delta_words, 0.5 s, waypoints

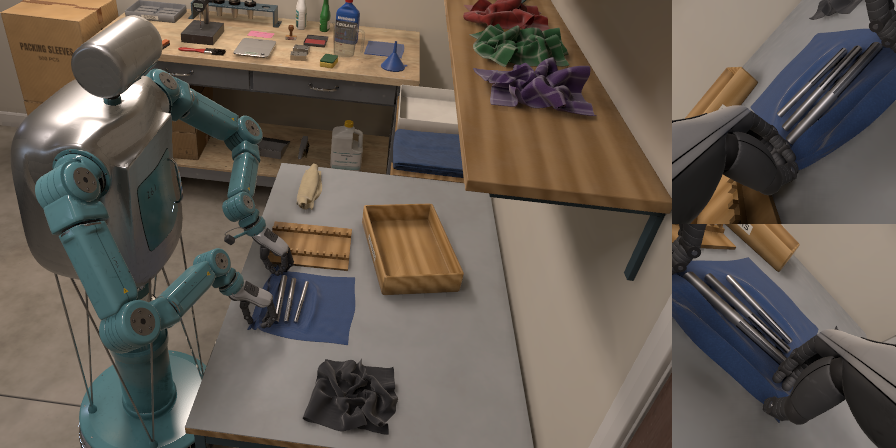R -131 1145 1107, 1 100 1, 100 -1 -6, 20, tips 15 27 125, 21 62 126, 4 62 125. L -104 1146 1307, 2 100 0, -98 2 19, 1, tips 17 -42 121, 21 -55 122, 4 -60 123. Base. Camera 1960, 4 59 80, 100 -6 0

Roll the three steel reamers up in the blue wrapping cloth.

R right 4 down 3 near 2 tipaway 0 close 20t501516495i499489497m500495498 L right 4 down 2 tipaway 0 close 1t499500501i500501501m500503500 B500500500
